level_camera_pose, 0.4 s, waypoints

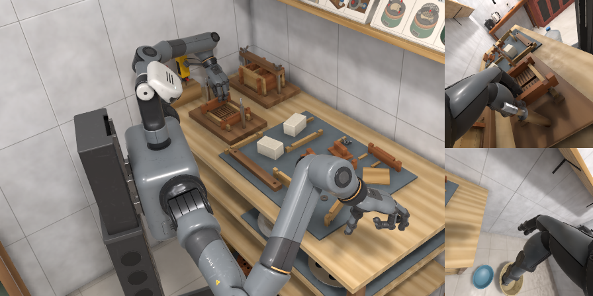R 251 878 816, 1 100 0, 100 -1 9, 96, tips 17 -13 122, 29 106 123, 6 107 125, -13 40 67. L -141 1083 1799, 2 100 -3, -57 3 82, 6, tips 17 -35 123, 25 -59 125, 6 -58 125, -14 -43 56. Base. Camera 1163, -7 60 80, 99 12 0
R563719454501600500600499509096t500500500i500500500m500500500r500500500 L465771700502600497443503582006t500500500i500500500m500500500r500500500 B500500500

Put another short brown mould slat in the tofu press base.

L465775700502600497443503582000t502480493i499510496m500510495r500500501
